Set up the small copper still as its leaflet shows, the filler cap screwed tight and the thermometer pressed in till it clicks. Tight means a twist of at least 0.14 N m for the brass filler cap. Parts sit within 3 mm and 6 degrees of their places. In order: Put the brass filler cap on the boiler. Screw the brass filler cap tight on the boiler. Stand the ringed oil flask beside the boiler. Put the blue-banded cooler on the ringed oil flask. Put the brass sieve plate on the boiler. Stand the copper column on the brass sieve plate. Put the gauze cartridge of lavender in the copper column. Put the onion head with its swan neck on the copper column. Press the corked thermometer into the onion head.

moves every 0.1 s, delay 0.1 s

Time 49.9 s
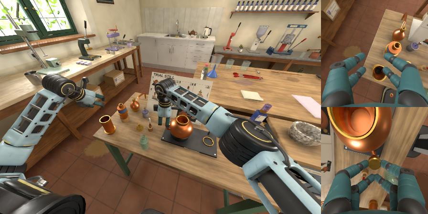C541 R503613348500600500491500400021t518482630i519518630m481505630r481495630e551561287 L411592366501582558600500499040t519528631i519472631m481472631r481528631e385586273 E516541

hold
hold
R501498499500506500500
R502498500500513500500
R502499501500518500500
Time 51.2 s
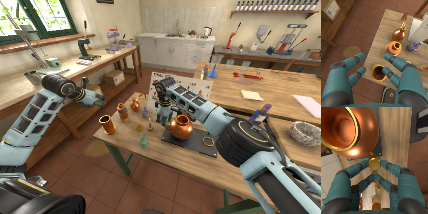C541 R503613350500600500450500413021t518482630i519518630m481505630r481495630e548560287 L411592366501582558600500499040t519528631i519472631m481472631r481528631e385586273 E516541

R503498500501521500500
R503499500500521500500
R503499500500521500500
R503498500500518500500
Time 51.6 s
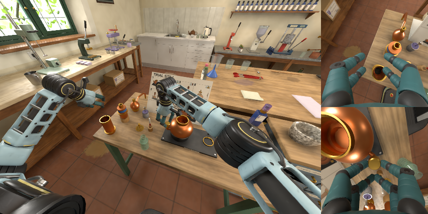C541 R504613350500600500432500427021t518482630i519519630m481505630r481495630e547561287 L411592366501582558600500499040t519528631i519472631m481472631r481528631e385586273 E516541

R503498499500513500500
R501499497500497500500
R500499497
hold
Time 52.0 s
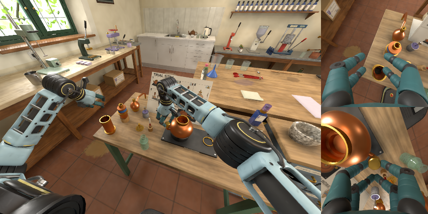C541 R505613351500600500424500435020t518482630i519519630m481505630r481495630e547561287 L411592366501582558600500499040t519528631i519472631m481472631r481528631e385586273 E516541

hold
hold
R502499498500505500500i499465479
R502499499500510500500
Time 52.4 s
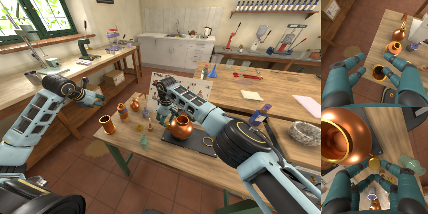C541 R504613351500600499427500432020t518482630i519519630m481505630r481495630e547561287 L411592366501582558600500499040t519528631i519472631m481472631r481528631e385586273 E516541

R503499499500514500500
R503499499500516500500
R503499499500516500500
R501499498500498500500
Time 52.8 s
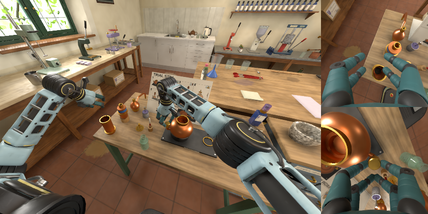C541 R505613351500600499420500441020t518482630i519519630m481505630r481495630e547561287 L411592366501582558600500499040t519528631i519472631m481472631r481528631e385586273 E516541

Ri499465479
R500499497i499465479
Ri499465479
Ri498465479
